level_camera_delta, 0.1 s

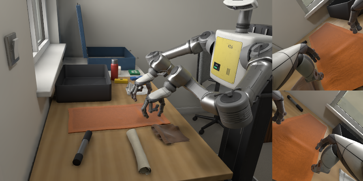R 55 501 1174, 0 100 0, -97 0 -26, 57, tips 13 15 134, 26 87 136, 7 88 135, -11 44 72. L 107 500 977, -1 100 -1, 97 1 25, 46, tips 14 -20 134, 26 -82 135, 7 -82 135, -11 -44 71. Base. Camera 551, 2 36 93, 100 -5 0

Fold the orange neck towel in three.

R481501494500500500505t500498500i500502500m500502500r500500500 L480501494500500500506t500503500i500498500m500498500r500500500 B500500500
